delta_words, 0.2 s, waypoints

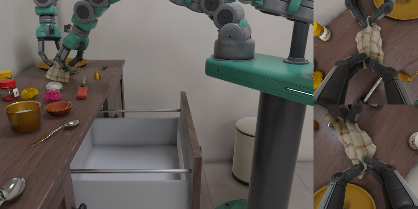R -422 240 1128, 4 97 -22, -85 -8 -52, 0, tips 0 -10 146, 12 4 147, -12 3 147. L -337 237 1050, -48 84 26, 67 17 72, 0, tips 0 7 147, 12 -6 148, -12 -6 147. Camera 1102, -1 35 94, 100 1 0

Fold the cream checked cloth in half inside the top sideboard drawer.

R right 10 up 35 cw 1t500509497i500494497m500492497 L right 9 up 34 near 2 cw 1t500489495i500510496m500508497
